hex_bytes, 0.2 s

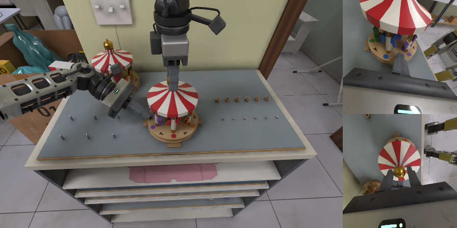R 2 252 340, 0 100 0, 10 0 -99, 38. L -76 382 341, 83 49 -26, -30 0 -96, 0. Base. Head -2 48. Camera 433, 0 74 67, 100 0 0

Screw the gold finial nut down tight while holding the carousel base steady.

8087FF8068047FB2FC9A5800800800800800800FFF800800800800800
